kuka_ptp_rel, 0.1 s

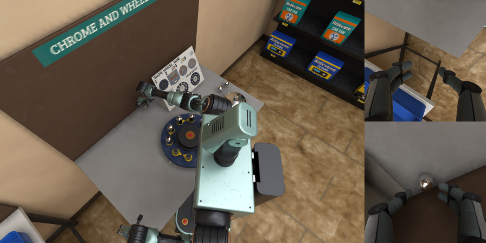R joints 21 35 61 22 -76 -43, 520 -573 89, 12 -22 -97, 88 48 0, 53, tips 0 -36 145, 12 34 146, -12 34 147. L joints -12 5 127 4 -94 -12, 413 250 161, 35 0 -94, -91 25 -33, 52, tips 0 35 146, 12 -34 146, -12 -34 146. Torso joints 847. Base. Camera 161 240 1292, 6 -50 -87, -99 -12 0

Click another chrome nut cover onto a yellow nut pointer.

R: PTP_REL {A1 1.52, A2 -0.82, A3 -4.43, A4 -0.56, A5 3.04, A6 -1.99}
R: GRIP(53.1)
L: GRIP(52.7)
